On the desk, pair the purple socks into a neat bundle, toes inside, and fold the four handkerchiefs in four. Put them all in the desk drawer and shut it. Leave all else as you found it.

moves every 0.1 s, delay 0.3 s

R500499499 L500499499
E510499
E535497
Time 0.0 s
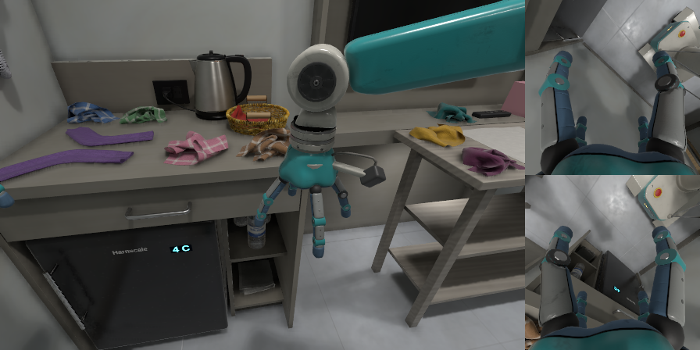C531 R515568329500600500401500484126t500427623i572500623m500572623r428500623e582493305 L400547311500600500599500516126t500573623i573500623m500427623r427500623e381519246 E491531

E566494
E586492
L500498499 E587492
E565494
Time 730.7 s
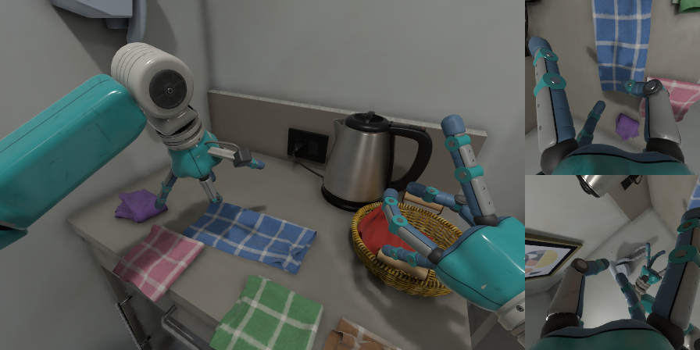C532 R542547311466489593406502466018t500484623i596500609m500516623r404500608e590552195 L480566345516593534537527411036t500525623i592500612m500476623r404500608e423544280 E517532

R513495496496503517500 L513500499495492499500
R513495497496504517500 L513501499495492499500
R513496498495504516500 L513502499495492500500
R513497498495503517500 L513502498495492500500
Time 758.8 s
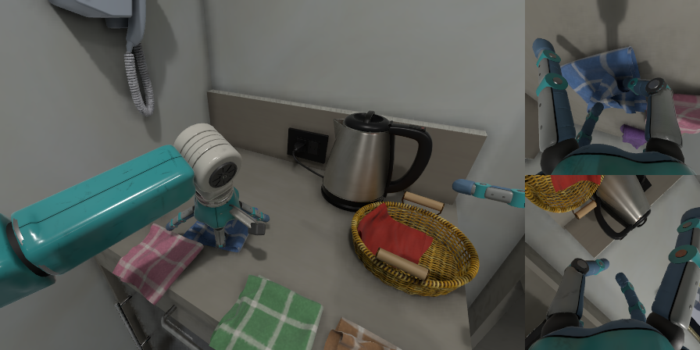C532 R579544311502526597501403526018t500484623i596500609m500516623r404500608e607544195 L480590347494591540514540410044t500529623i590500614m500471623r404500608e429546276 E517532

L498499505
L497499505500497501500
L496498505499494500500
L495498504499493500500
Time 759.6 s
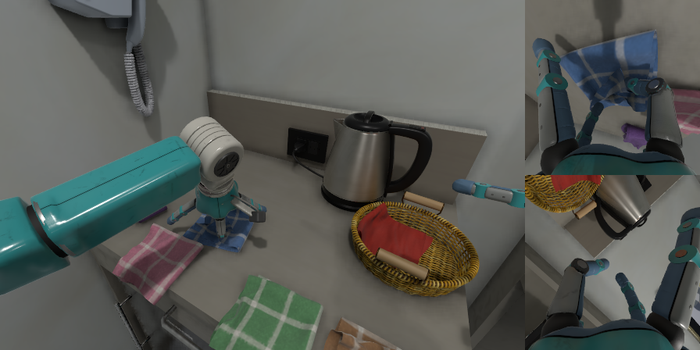C532 R579544311502526597501403526018t500484623i596500609m500516623r404500608e607544195 L479590352491592538520539410044t500529623i590500614m500471623r404500608e432545280 E517532

L494498503499494500500
L493498502499495500500
L493499502499495500500
L492499501499495500500
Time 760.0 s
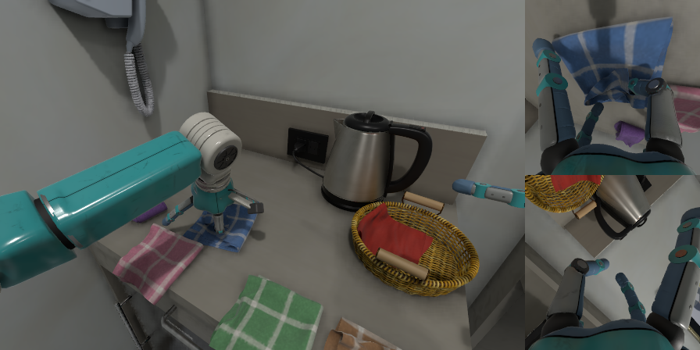C532 R579544312502526597501403526018t500484623i596500609m500516623r404500608e607544195 L476590354488593535531537412044t500529623i590500614m500471623r404500608e433544281 E517532

L492498500499494499500
L492498500499495499500
L493499500500496500500
L495499499500496500500
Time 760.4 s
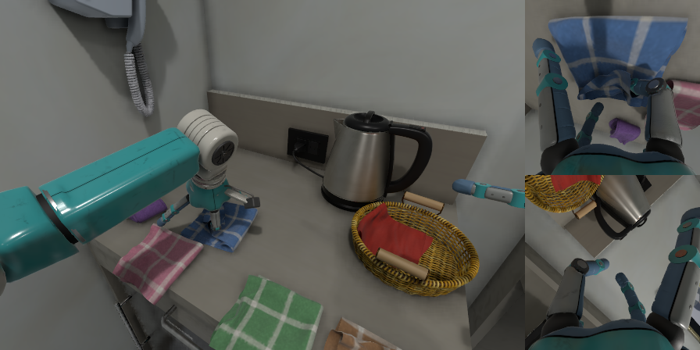C532 R579544312502526597501403526018t500484623i596500609m500516623r404500608e607544195 L473590355485593533538536414044t500529623i590500614m500471623r404500608e434543282 E517532

L496499499
L498498499500499500500
hold
hold
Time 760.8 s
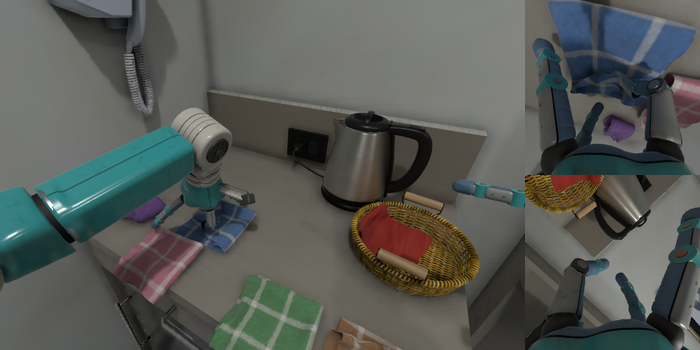C532 R579544311502526597501403526018t500484623i596500609m500516623r404500608e607544195 L470590355484594531544535417044t500529623i590500614m500471623r404500608e433544281 E517532

L500499500
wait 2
L499498500498499499500
L499497500497498498500
L498497500496497497500
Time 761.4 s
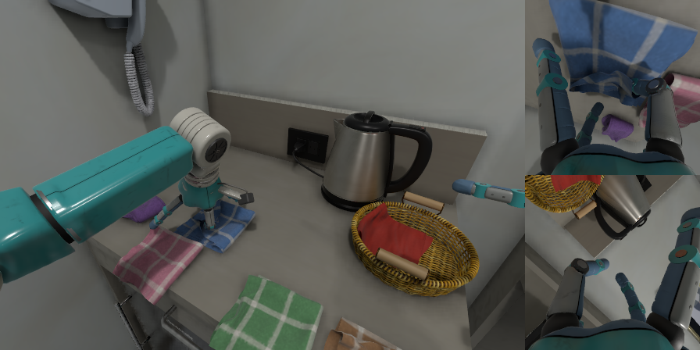C532 R579544311502526597501403526018t500484623i596500609m500516623r404500608e607544195 L469590355483594530545535418044t500529623i590500614m500471623r404500608e433544281 E517532

L496497501494496497500
L495496502493496496500
L495495502493495495500
L493495502493495495500
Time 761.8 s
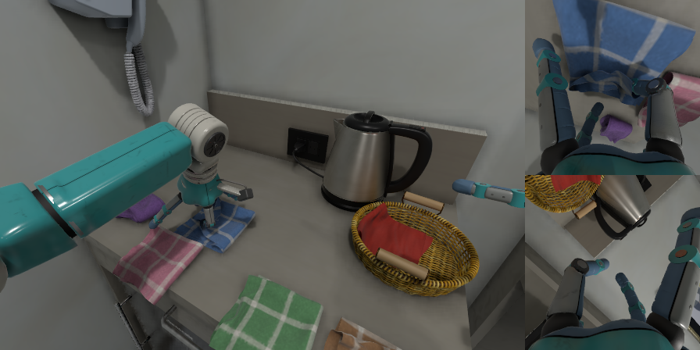C532 R579544311502526597501403526018t500484623i596500609m500516623r404500608e607544195 L469589355485595526548530418044t500529623i590500614m500471623r404500608e433543282 E517532

L492495502493495496500
L492496503494496496500
L492497503495497496500
L491498503496497497500
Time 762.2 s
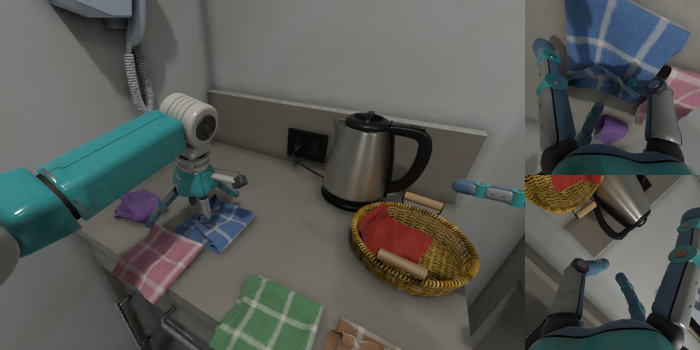C532 R579544311502526597501403526018t500484623i596500609m500516623r404500608e607544195 L467588355491598514555517419044t500529623i590500614m500471623r404500608e434541285 E517532

L492498504496497498500
L493498504497498498500
L492498504498499498500
L491498504498499498500
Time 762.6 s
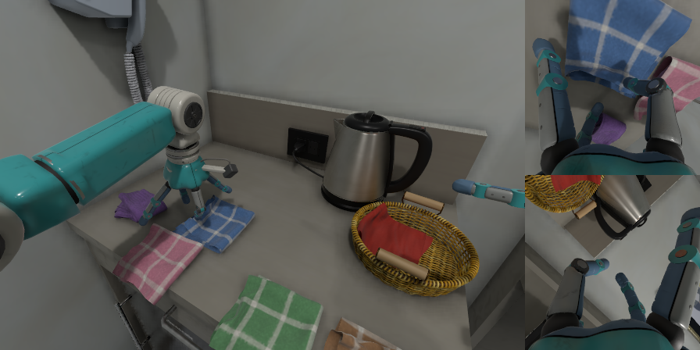C532 R579544311502526597501403526018t500484623i596500609m500516623r404500608e607544195 L463587357496600506560507421044t500529623i590500614m500471623r404500608e433539288 E517532

L491498505
L492498505499500499500
L493498504
L494498503499500499500
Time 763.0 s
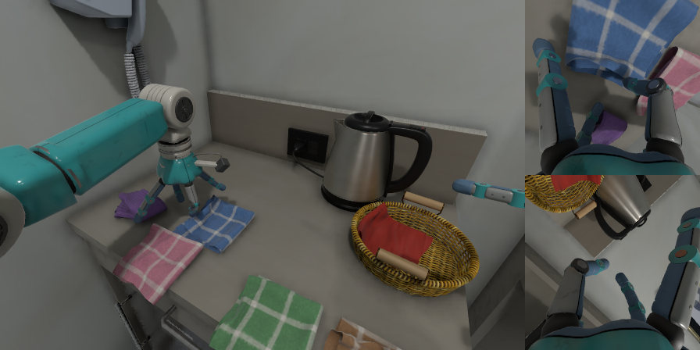C532 R579544311502526597501403526018t500484623i596500609m500516623r404500608e607544195 L460587359499600502563502422044t500529623i590500614m500471623r404500608e432537291 E517532

L495497502
L497494501
L498491501
L498490501
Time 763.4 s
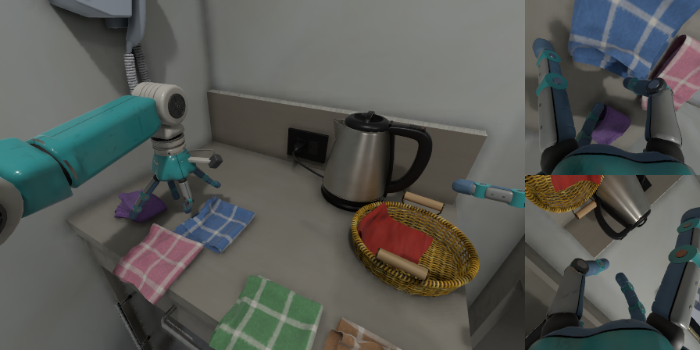C532 R579544311502526597501403526018t500484623i596500609m500516623r404500608e607544195 L457587361500600500563500422044t500529623i590500614m500471623r404500608e431535292 E517532

L498490500e495497503
L499491499
L500493500
L500496500
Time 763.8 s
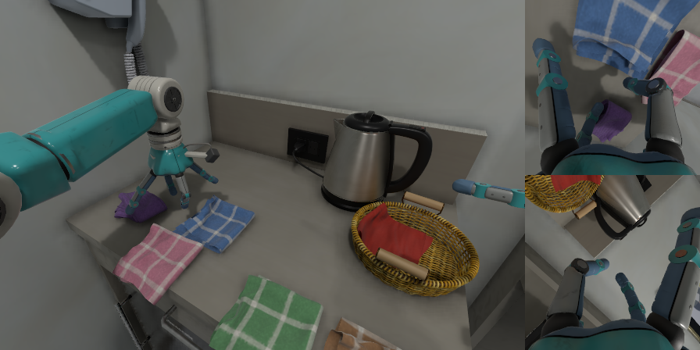C532 R579544311502526597501403526018t500484623i596500609m500516623r404500608e607544195 L455584361500600500563500422044t500529623i590500614m500471623r404500608e430535293 E517532

hold
hold
B496500497
B486500489
